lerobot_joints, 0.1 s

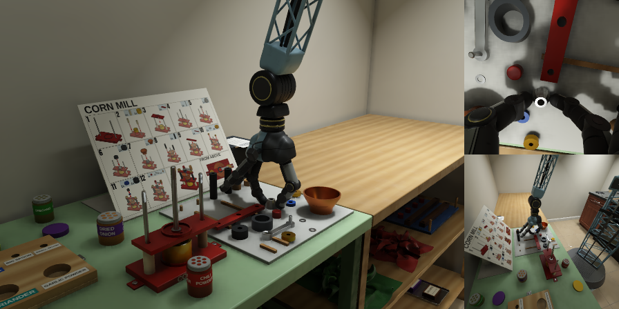R joints 41 69 7 92 -20 20 -5, 605 -391 31, 0 0 -100, 97 -25 0, 26, tips 0 -26 175, 30 125 157, 0 23 178, -30 125 157. Torso joints 810. Camera 320 546 431, 37 -89 -28, -92 -38 -1
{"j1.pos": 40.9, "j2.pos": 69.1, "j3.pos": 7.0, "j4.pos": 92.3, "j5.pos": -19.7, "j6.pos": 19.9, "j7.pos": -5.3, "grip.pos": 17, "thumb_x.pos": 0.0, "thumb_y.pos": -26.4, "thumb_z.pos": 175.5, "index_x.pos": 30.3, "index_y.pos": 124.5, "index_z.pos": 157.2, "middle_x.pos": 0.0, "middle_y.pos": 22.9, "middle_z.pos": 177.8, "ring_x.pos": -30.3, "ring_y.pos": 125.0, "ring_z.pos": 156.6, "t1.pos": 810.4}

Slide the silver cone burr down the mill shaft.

{"j1.pos": 40.9, "j2.pos": 69.2, "j3.pos": 7.0, "j4.pos": 92.3, "j5.pos": -19.7, "j6.pos": 19.7, "j7.pos": -5.3, "grip.pos": 12, "thumb_x.pos": 0.0, "thumb_y.pos": -24.0, "thumb_z.pos": 175.4, "index_x.pos": 30.3, "index_y.pos": 124.0, "index_z.pos": 158.0, "middle_x.pos": 0.0, "middle_y.pos": 17.2, "middle_z.pos": 176.5, "ring_x.pos": -30.3, "ring_y.pos": 122.0, "ring_z.pos": 159.1, "t1.pos": 810.3}
